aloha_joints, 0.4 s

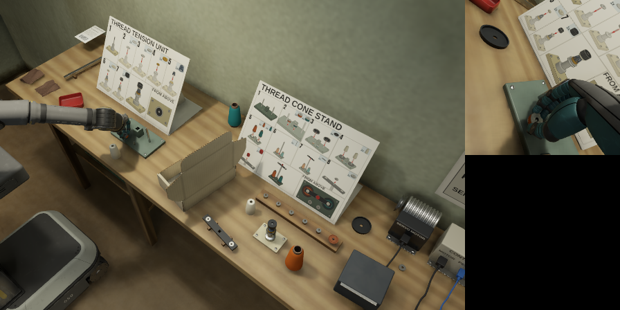R joints 67 46 33 77 16 53 -83, 484 -288 37, 0 0 -100, 87 49 0, 14, tips 12 25 105, 20 51 105, 6 52 105. Torso joints 470. Base. Camera -24 -1200 1108, 49 40 -78, 63 -78 0
[1.175, 0.805, 0.570, 1.338, 0.277, 0.924, -1.457, 0.17, 0.012, 0.025, 0.105, 0.020, 0.051, 0.105, 0.006, 0.052, 0.105, 0.470, 0.000, 0.000, 0.000]

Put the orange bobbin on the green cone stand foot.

[1.174, 0.826, 0.567, 1.344, 0.275, 0.902, -1.470, 0.01, 0.013, 0.035, 0.102, 0.019, 0.045, 0.104, 0.005, 0.048, 0.104, 0.470, 0.000, 0.000, 0.000]
